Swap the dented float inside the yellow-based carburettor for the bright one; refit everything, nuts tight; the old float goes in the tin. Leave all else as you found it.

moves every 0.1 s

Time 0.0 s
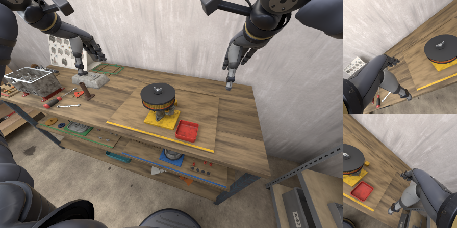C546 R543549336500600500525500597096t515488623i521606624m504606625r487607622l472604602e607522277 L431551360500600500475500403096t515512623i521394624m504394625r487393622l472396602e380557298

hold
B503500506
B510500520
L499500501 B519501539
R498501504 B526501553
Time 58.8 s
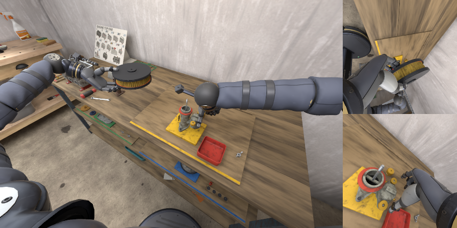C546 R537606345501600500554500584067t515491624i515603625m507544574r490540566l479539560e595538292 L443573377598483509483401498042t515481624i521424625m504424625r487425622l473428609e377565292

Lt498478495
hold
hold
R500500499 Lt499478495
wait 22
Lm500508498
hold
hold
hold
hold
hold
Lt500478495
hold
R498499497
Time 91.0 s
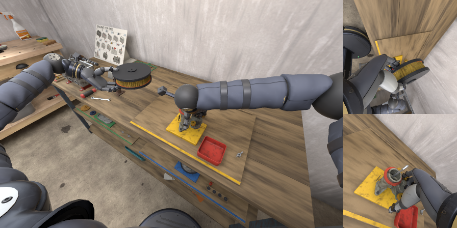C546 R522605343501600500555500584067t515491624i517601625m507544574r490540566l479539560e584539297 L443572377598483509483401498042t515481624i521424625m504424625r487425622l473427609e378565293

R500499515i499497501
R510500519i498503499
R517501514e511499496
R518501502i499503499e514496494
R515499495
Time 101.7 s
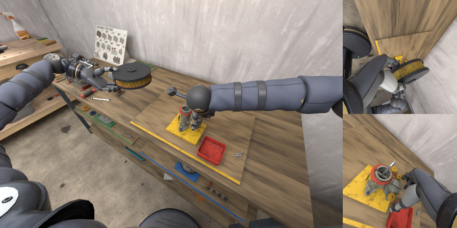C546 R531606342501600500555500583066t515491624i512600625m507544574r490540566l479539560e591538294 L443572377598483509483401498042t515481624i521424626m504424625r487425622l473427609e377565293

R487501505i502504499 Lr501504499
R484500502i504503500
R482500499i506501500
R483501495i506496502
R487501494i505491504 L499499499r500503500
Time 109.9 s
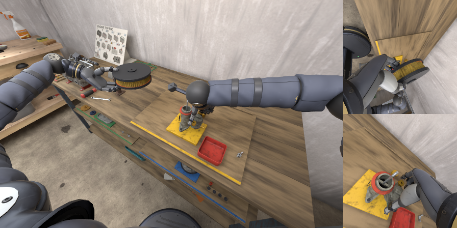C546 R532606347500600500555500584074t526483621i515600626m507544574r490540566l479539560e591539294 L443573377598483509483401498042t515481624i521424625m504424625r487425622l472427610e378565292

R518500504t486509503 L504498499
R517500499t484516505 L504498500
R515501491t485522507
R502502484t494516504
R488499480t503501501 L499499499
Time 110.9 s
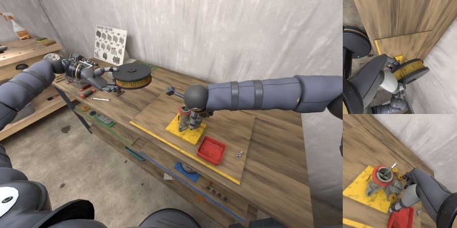C546 R529605342501600500555500583067t515491624i511602624m507544574r490540566l479539560e588538295 L443572377598483509483401498042t515481624i521424625m504424625r487425622l472427610e377565293

R482500500i505500501
R482501495i506497502
R485501493i506492504
R489501498i503489504
R494500509i500492502
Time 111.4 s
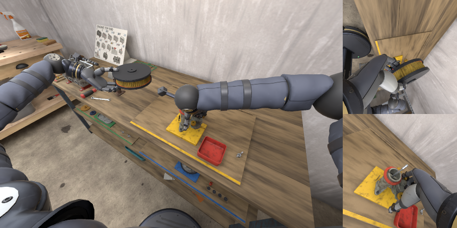C546 R523606342501600500555500584068t515491624i518603625m507544574r490540566l479539560e584539297 L443573377598483509483401498042t515481624i521424625m504424625r487425622l472427610e378565293

R502500517i498499500
R512501519i497503499
R518501511 L501499500
R518500500e514497494
R515499494
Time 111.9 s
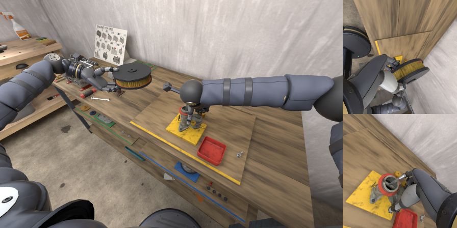C546 R528606348500600499554500584068t516490624i515603625m507544574r490540566l479539560e586540296 L443573377598483509483401498042t515481624i521424625m504424625r487425622l472427610e377565292

R512499494 L500498499
R514499497t494501500
R516500499t490503500
R517500502t487505501
R517499504t485511503
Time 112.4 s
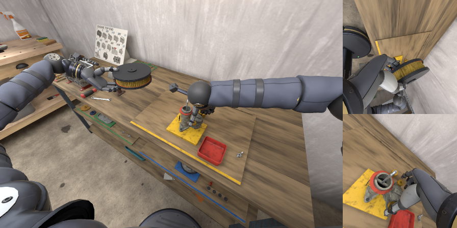C546 R533606347500600499555500584078t525481620i515603625m507544574r490540566l479539560e592539294 L443573377598483509483401498042t515481624i521424625m504424625r487425622l472427610e378565293

R518499500t484514504
R517501494t487520505
R508502492t498511503
Rt505500500
R498498497t507495500 L498498498
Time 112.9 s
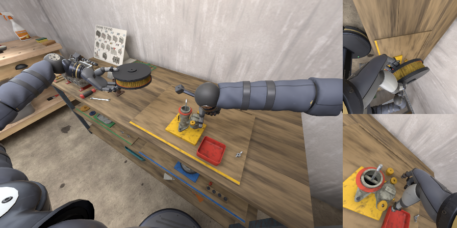C546 R537606345500600500555500584063t510495624i515603625m507544574r490540566l479539560e595539291 L443573377598483509483401498042t515481624i521424625m504424625r487425622l472427610e377565293

hold
Rt502497500
hold
hold
hold
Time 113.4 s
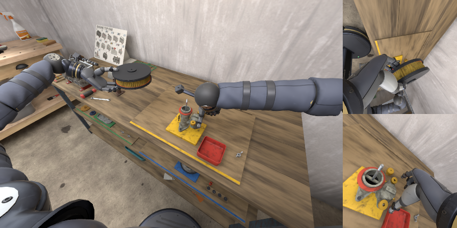C546 R537606345501600500554500584068t515490624i515603625m507544574r490540566l479539560e595539291 L443573377598483509483401498042t515481624i521424625m504424625r487425622l472427610e377565293

hold
hold
hold
hold
hold
Ll499501500
hold
hold
Ll500502500
hold
Ll501501500
hold
hold
hold
Lt498479495
hold
hold
hold
hold
hold
Ll500501500
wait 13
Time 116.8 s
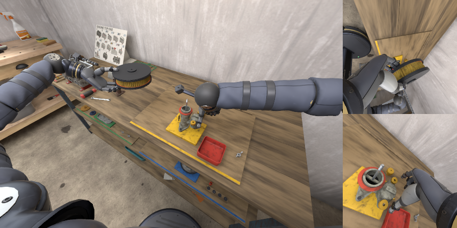C546 R537606345501600500554500584068t515491624i515603625m507544574r490540566l479539560e595539292 L443573377598483509483401498042t515481624i521424625m504424625r487425622l472428610e377565293

R493499491
R485499485e491496504
R482499490e487496506
R484499500
R486500504
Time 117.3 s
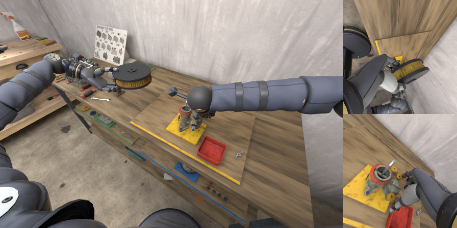C546 R531605342501600500555500584068t515491624i515604624m507544574r490540566l479539560e591538294 L443573377598483509483401498042t515481624i521424625m504424625r487425622l472428610e378565293

R488500504
R487500501
R486500497i502494502
R487500494i501492503
R490500494i499490503
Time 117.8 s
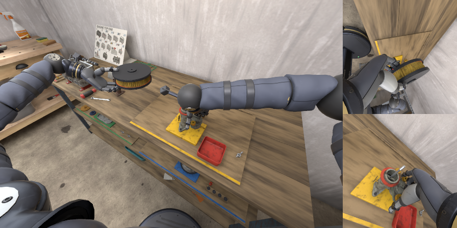C546 R524605343501600500554500584069t515491624i517606624m507544574r490540566l479539560e585539296 L443573377598483509483401498042t515481624i521424625m504424625r487425622l472428610e378565292

R493500501i498492502
R495500511
R503501518i499502500
R513501519i499504499e506501498
R518500509i500504499e512498495
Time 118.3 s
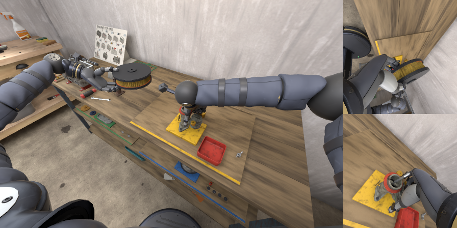C546 R523606348501600499554500584066t515491624i515600625m507544574r490540566l479539560e584540297 L443573377598483509483401498042t515481624i521424625m504424625r487425622l472428610e378565292

R517499498e514497494
R515499494
R513499495 Lr501503500
R514500497t493501500
R517500499t490503501
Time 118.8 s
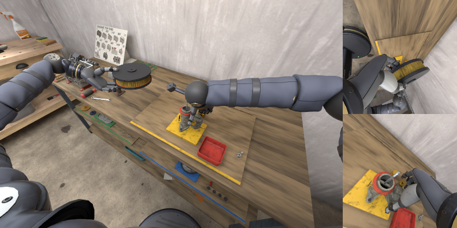C546 R531606347500600500555500584073t524486622i515603625m507544574r490540566l479539560e590539294 L443573377598483509483401498042t515481624i521424625m504424625r487425622l472428610e378565292

R518500502t487506501 Lt499479495r500504499
R518500503t485511503 L504498499
R515502497t486518505
R511502491t493518506 Lm501508498
R504501491t502503501 L499499500r500503500
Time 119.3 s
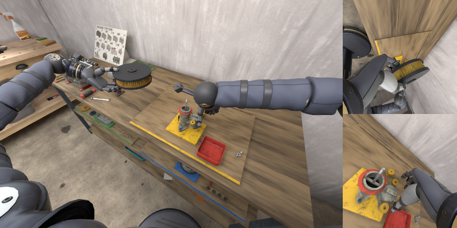C546 R536606347500600500555500584066t509493624i515603625m507544574r490540566l479539560e595539292 L443573377598483509483401498042t515481624i521424625m504424625r487425622l472428610e377566293

Rt506496500
R499499498t506494499
Lr500504499
hold
hold
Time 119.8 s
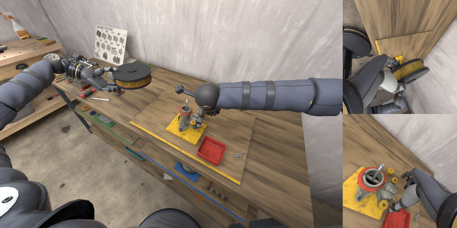C546 R537606345501600500554500584068t514491624i515603625m507544574r490540566l479539560e595539291 L443573377598483509483401498042t515481624i521424625m504424625r487425622l472428610e377565292

hold
hold
R500499499
hold
hold
hold
hold
hold
hold
hold
Li500512498
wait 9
Lr501503500
hold
hold
Lr500504499
hold
hold
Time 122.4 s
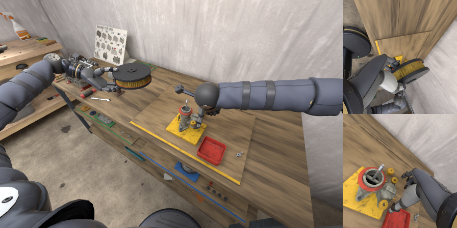C546 R537606345501600500554500584068t515491624i515603625m507544574r490540566l479539560e595539292 L443573377598483509483401498042t515481624i521424625m504424625r487425622l472428610e377565293

hold
hold
Lr500503500
hold
hold
Lr500504499
hold
Ll501502499
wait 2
Lt500479495
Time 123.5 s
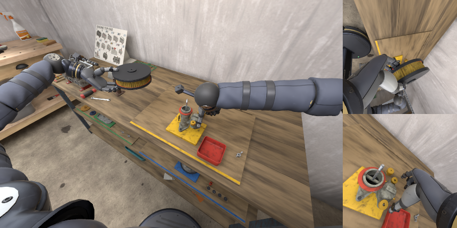C546 R537606345501600500554500584068t515491624i515603625m507544574r490540566l479539560e595539292 L443573377598483509483401498042t515481624i521424625m504424625r487425622l472428609e377565293

Ll500501500
Lt499479495
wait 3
R500498500t501501500i500499500
R499489502t501511501i500488501
R498481504500497500500t500514501i500485501e500488497
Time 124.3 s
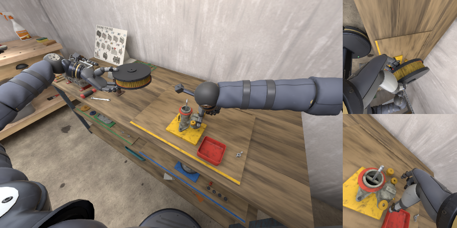C546 R537604346500600500555500584063t515494624i515599625m507544574r490540566l479539560e595538291 L443573377598483509483401498042t515481624i521424625m504424625r487425622l472428609e377565292

R499484504500488500500t500513500i500487500e507489493
R499491503500479500500t500510500i500489500
R500496503500475500500t500511500i500489500
R500496504500473501500t500512500i500488500
R499497504500472501500t500510500i500489500
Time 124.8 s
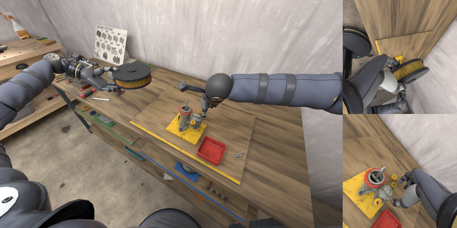C546 R536599348501600499521500598032t515514625i515578626m507544574r490540566l479539560e602536287 L443572377598483509483401498042t515481624i521424625m504424625r487425622l472428609e377565293

R498497504500473500500t500509500i500495500e517504489 Ll499501500
R498498505501473500500t500499500i500498500e514502490
R499498505500473501500t500504499i500492499m500500499r500500499l500500499e512503491
R499498505500473500500t500501500i500498500m499500500r500500501 Lr501503500l500501500
R499498505500475500500t500506499i500495499r499500500
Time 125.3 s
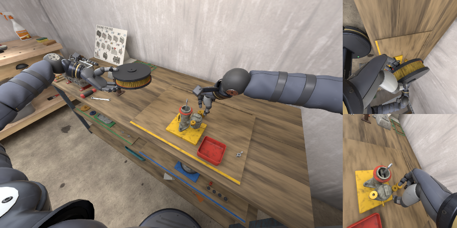C546 R535598351501600500472501596020t515521624i515568625m506544573r490540565l478539559e609538282 L443572377598483509483401498042t515481624i521424625m504424625r487425622l471428609e377565293

R499498504500480500500t500502500i500502500m500500501r500500501 Ll501501500
R499498503500486501500 Lr500504499
R500499501501493501500
hold
hold
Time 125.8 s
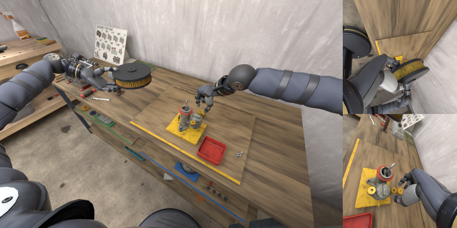C546 R535597352500600500452500588018t515523624i515569625m506544574r490540566l478539559e610541281 L443572377598483509483401498042t515481624i521424625m504424625r487425622l472428609e377565293

Lr500503500
hold
hold
Lr500504499
hold
hold
hold
hold
hold
hold
Lt498479495
hold
Ll500501500
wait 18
R498508500
